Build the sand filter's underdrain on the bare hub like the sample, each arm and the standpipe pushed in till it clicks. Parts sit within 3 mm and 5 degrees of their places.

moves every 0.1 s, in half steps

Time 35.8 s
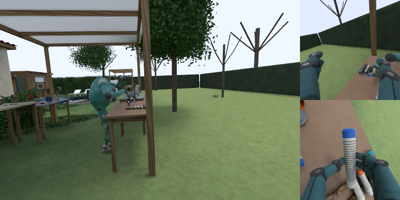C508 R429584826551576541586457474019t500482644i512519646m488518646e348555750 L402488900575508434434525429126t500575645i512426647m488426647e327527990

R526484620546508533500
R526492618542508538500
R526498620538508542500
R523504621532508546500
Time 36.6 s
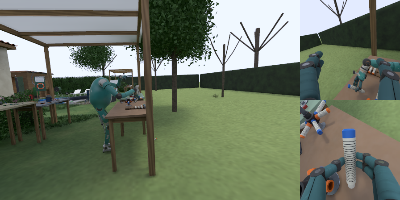C508 R437585881505572569581537455019t500482644i512519646m488518646e376561792 L402488900575508434435525429126t500575645i512426647m488426647e327527990

R499520598485510553500
R495520586475512549500
R492520570468512544500
R491516556466510536500
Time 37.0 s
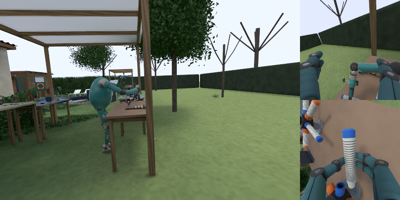C508 R435589898482582554561553441019t500482644i512519646m488518646e386549817 L402488900575508434435525429126t500575645i512426647m488426647e327527990

R488514541469506526500
R488514529475506519500
R489516517481504511500
R489514509486502505500
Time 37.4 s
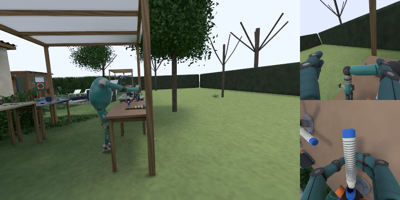C508 R432592904473587540552549430019t500482644i512519646m488518646e388537835 L402488900575508434434525429126t500575645i512426647m488426647e327527990

R494508506
R498504502
R500502500500500500500
hold
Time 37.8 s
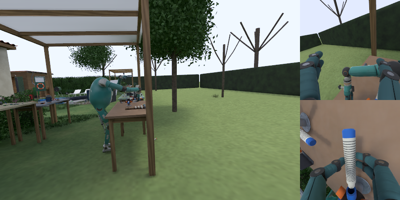C508 R432593904472588538552547429019t500482644i512519646m488518646e388536837 L402488900575508434434525429126t500575645i512426647m488426647e327527990

hold
R494498498500498500500
R488498495t500532482
R486498493500496500500
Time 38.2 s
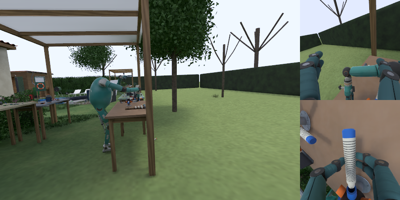C508 R431593904472588538553547429019t500482644i512519646m488518646e388537835 L402488900575508434434525429126t500575645i512426647m488426647e327527990

R486500493
R488500493500498502500
R486500491
R487498489
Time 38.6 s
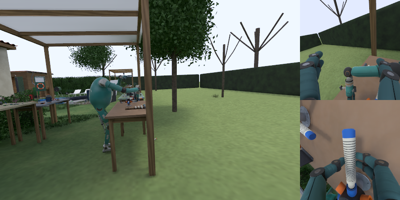C508 R427592902471588538553548430019t500482644i512519646m488518646e387541832 L402488900575508434434525429126t500575645i512426647m488426647e327527990

R483500487
R483500487
R483502487
R485502489
